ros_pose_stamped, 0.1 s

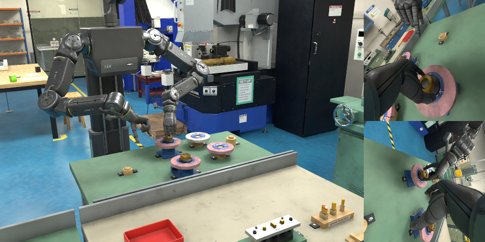R 452 -50 996, 37 15 -92, -37 93 0, 50, tips 12 -4 104, 13 82 105, 5 36 62, -9 34 55, -18 33 50. L 381 108 941, -2 0 -100, -82 58 2, 32, tips 13 -9 104, 12 -70 105, 6 -36 62, -8 -34 55, -18 -33 49. Base. Camera 1716 -663 1498, -80 52 -30, 55 84 -2
right_pose: {position: {x: 0.4519, y: -0.0505, z: 0.9962}, orientation: {x: -0.182, y: 0.962, z: 0.038, w: 0.202}}
right_gripper: {position: 0.0505}
right_thumb: {thumb_x: 0.0122, thumb_y: -0.0039, thumb_z: 0.1043}
right_index: {index_x: 0.0126, index_y: 0.0820, index_z: 0.1053}
right_middle: {middle_x: 0.0050, middle_y: 0.0363, middle_z: 0.0622}
right_ring: {ring_x: -0.0087, ring_y: 0.0343, ring_z: 0.0550}
right_little: {little_x: -0.0182, little_y: 0.0326, little_z: 0.0499}
left_pose: {position: {x: 0.3806, y: 0.1085, z: 0.9415}, orientation: {x: 0.459, y: -0.889, z: -0.005, w: 0.008}}
left_gripper: {position: 0.0317}
left_thumb: {thumb_x: 0.0130, thumb_y: -0.0089, thumb_z: 0.1044}
left_index: {index_x: 0.0123, index_y: -0.0698, index_z: 0.1055}
left_middle: {middle_x: 0.0057, middle_y: -0.0364, middle_z: 0.0618}
left_ring: {ring_x: -0.0082, ring_y: -0.0336, ring_z: 0.0548}
left_little: {little_x: -0.0181, little_y: -0.0328, little_z: 0.0486}
base: {forward: 0.0000, left: 0.0000, turn_left: 0.000}

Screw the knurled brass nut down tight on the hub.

right_pose: {position: {x: 0.4523, y: -0.0509, z: 0.9960}, orientation: {x: -0.182, y: 0.962, z: 0.037, w: 0.202}}
right_gripper: {position: 0.0507}
right_thumb: {thumb_x: 0.0122, thumb_y: -0.0040, thumb_z: 0.1043}
right_index: {index_x: 0.0126, index_y: 0.0824, index_z: 0.1053}
right_middle: {middle_x: 0.0050, middle_y: 0.0363, middle_z: 0.0616}
right_ring: {ring_x: -0.0087, ring_y: 0.0343, ring_z: 0.0549}
right_little: {little_x: -0.0179, little_y: 0.0326, little_z: 0.0500}
left_pose: {position: {x: 0.3833, y: 0.1087, z: 0.9427}, orientation: {x: 0.546, y: -0.838, z: 0.004, w: 0.001}}
left_gripper: {position: 0.0318}
left_thumb: {thumb_x: 0.0129, thumb_y: -0.0090, thumb_z: 0.1044}
left_index: {index_x: 0.0124, index_y: -0.0698, index_z: 0.1055}
left_middle: {middle_x: 0.0057, middle_y: -0.0365, middle_z: 0.0616}
left_ring: {ring_x: -0.0082, ring_y: -0.0338, ring_z: 0.0549}
left_little: {little_x: -0.0181, little_y: -0.0328, little_z: 0.0498}
base: {forward: 0.0001, left: 0.0000, turn_left: 0.000}
